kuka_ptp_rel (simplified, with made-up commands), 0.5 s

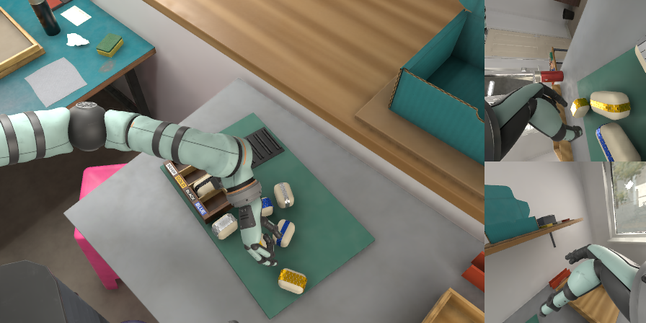R joints -47 111 74 140 -154 69 -48, 452 -254 400, 69 56 -45, 67 -73 12, 81, tips 13 -10 103, 18 89 104, 3 90 105. L joints 64 26 -49 72 113 -64 -84, 563 -43 78, 49 -38 -78, 58 82 -3, 28, tips 13 -11 104, 13 -68 105, 6 -36 62. Torso joints 250. Base. Camera 406 -331 863, 20 52 -83, 90 -43 -6

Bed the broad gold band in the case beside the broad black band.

R: PTP_REL {A1 0.05, A2 0.11, A3 0.05, A4 0.05, A5 -0.02, A6 0.18, A7 0.01}
L: PTP_REL {A1 2.96, A2 -10.28, A3 2.53, A4 -15.65, A5 6.57, A6 -7.66, A7 -16.92}
L: GRIP(28.4)
